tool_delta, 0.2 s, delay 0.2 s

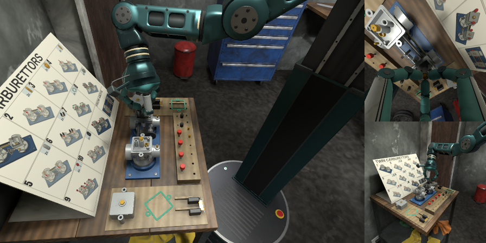R -86 412 441, 0 100 0, -42 0 91, 13, tips 0 -15 136, 13 8 136, -13 7 136. Base. Camera 520, 5 72 69, 100 -8 0

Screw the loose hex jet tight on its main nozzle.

R500500501500500500491t500504500i496498500m504498500 B500500500
